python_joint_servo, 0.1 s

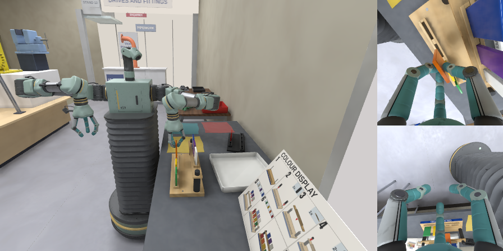R joints 106 39 -89 121 -111 113 83, 401 -149 230, 0 1 -100, -79 61 0, 44, tips 0 -30 146, 26 15 147, -26 15 146. L joints 87 58 -79 119 -134 128 106, 420 300 160, -2 6 -100, 0 100 6, 5, tips 0 14 146, 7 -5 144, -7 -5 144. Torso joints 338. Base. Camera 1294 307 617, -93 7 -37, 7 100 1
right.servo_j([1.846, 0.683, -1.552, 2.116, -1.940, 1.971, 1.457])
right.gripper.move(0.044)
right.move_thumb(0.000, -0.030, 0.146)
right.move_index(0.026, 0.015, 0.147)
right.move_middle(-0.026, 0.015, 0.146)
left.servo_j([1.517, 1.006, -1.374, 2.070, -2.334, 2.228, 1.841])
left.gripper.move(0.005)
left.move_thumb(0.000, 0.014, 0.146)
left.move_index(0.007, -0.005, 0.144)
left.move_middle(-0.007, -0.005, 0.144)
torso.move(0.338)
base.move(0.000, 0.000, 0.000)

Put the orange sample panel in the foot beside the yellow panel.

right.move_index(0.025, 0.015, 0.147)
right.move_middle(-0.027, 0.016, 0.146)
left.servo_j([1.406, 1.012, -1.375, 2.079, -2.376, 2.133, 1.891])
left.gripper.move(0.000)
left.move_thumb(0.000, -0.001, 0.138)
left.move_index(0.006, 0.004, 0.141)
left.move_middle(-0.005, 0.005, 0.140)
